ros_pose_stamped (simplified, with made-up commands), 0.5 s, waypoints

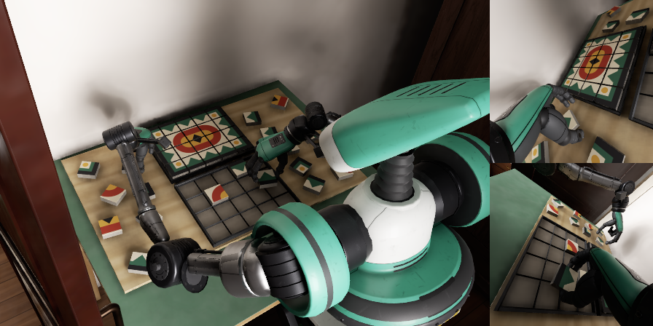R 450 -12 67, 3 7 -100, 28 96 8, 45, tips 15 16 124, 24 75 125, 6 75 125, -11 43 56, -22 42 51. L 659 254 67, 2 -3 -100, -80 60 -3, 57, tips 15 -11 125, 24 -83 125, 6 -82 125, -10 -40 66, -21 -39 60. Base. Camera -258 570 1070, 56 -40 -72, -52 -85 7
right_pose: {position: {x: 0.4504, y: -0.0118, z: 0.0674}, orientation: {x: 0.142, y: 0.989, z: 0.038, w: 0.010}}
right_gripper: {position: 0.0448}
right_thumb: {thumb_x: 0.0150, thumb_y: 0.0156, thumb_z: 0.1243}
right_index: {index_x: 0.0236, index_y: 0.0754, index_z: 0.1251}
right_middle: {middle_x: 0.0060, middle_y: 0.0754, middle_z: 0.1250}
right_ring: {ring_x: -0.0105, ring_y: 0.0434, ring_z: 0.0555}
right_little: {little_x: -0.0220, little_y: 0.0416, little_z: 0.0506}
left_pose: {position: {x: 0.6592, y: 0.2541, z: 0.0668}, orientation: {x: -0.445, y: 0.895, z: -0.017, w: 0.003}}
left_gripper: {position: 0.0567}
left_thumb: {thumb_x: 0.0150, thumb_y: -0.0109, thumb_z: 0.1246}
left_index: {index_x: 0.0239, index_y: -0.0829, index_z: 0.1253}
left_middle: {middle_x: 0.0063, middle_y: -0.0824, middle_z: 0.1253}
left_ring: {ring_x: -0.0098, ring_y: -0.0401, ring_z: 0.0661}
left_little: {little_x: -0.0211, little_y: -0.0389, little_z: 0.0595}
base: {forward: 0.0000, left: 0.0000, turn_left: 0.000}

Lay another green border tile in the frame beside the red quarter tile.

right_pose: {position: {x: 0.3776, y: 0.0162, z: 0.0619}, orientation: {x: 0.003, y: 0.999, z: 0.038, w: -0.003}}
right_gripper: {position: 0.0305}
right_thumb: {thumb_x: 0.0160, thumb_y: 0.0372, thumb_z: 0.1203}
right_index: {index_x: 0.0226, index_y: 0.0647, index_z: 0.1231}
right_middle: {middle_x: 0.0056, middle_y: 0.0649, middle_z: 0.1221}
right_ring: {ring_x: -0.0107, ring_y: 0.0437, ring_z: 0.0553}
right_little: {little_x: -0.0216, little_y: 0.0415, little_z: 0.0506}
left_pose: {position: {x: 0.6968, y: 0.2816, z: 0.0555}, orientation: {x: -0.530, y: 0.848, z: -0.008, w: 0.008}}
left_gripper: {position: 0.0578}
left_thumb: {thumb_x: 0.0150, thumb_y: -0.0112, thumb_z: 0.1246}
left_index: {index_x: 0.0239, index_y: -0.0830, index_z: 0.1253}
left_middle: {middle_x: 0.0063, middle_y: -0.0823, middle_z: 0.1254}
left_ring: {ring_x: -0.0099, ring_y: -0.0402, ring_z: 0.0663}
left_little: {little_x: -0.0208, little_y: -0.0389, little_z: 0.0595}
base: {forward: 0.0002, left: 0.0000, turn_left: 0.000}
